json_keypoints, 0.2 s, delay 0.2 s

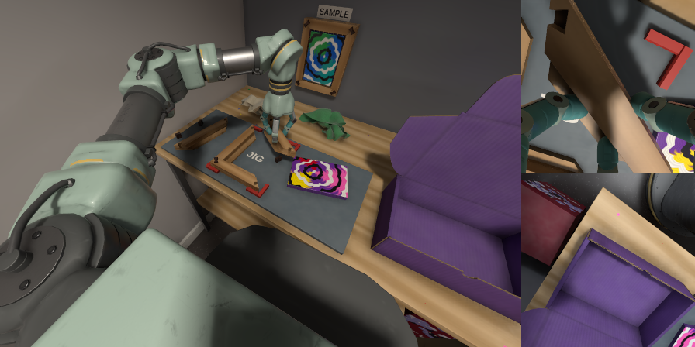R 319 -403 293, 0 0 -100, 0 100 0, 142, tips 0 -82 147, 71 41 147, -71 41 147. L 555 229 94, 0 0 -100, 75 -66 0, 37, tips 0 28 147, 22 -13 146, -22 -13 146. Base. Head 29 50. Camera 92 36 491, 56 31 -77, 48 -88 0
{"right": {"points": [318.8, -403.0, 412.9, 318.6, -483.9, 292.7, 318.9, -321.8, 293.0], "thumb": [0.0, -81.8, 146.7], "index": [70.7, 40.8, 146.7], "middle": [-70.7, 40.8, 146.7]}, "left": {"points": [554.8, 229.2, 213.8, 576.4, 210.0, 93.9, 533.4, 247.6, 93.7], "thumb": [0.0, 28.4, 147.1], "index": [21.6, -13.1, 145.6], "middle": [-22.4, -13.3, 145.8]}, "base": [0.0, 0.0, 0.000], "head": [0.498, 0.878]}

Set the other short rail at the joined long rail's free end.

{"right": {"points": [318.8, -403.3, 412.7, 318.6, -484.1, 292.6, 318.9, -322.0, 292.9]}, "left": {"points": [602.2, 268.7, 201.9, 624.0, 266.0, 82.0, 582.1, 270.7, 81.7], "thumb": [0.0, 20.2, 144.6], "index": [21.6, -8.1, 144.6], "middle": [-21.2, -8.2, 144.7]}, "base": [-0.2, -0.1, 0.000], "head": [0.497, 0.877]}
